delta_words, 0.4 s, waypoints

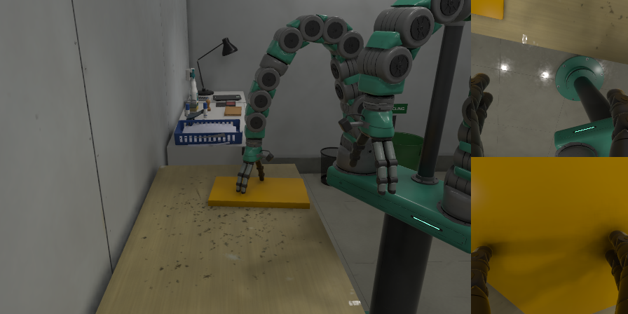R 58 583 1264, -4 100 -5, -56 -6 -83, 126, tips 0 -75 146, 12 74 147, -12 72 147. L 296 329 761, 0 100 0, -17 0 99, 126, tips 0 75 146, 12 -74 147, -12 -73 146. Camera 610, 0 35 94, 100 0 0

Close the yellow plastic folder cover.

R left 4 down 3 away 8 cw 13t500500500i500496502m500500501 L right 0t500499500i500501499m500500500
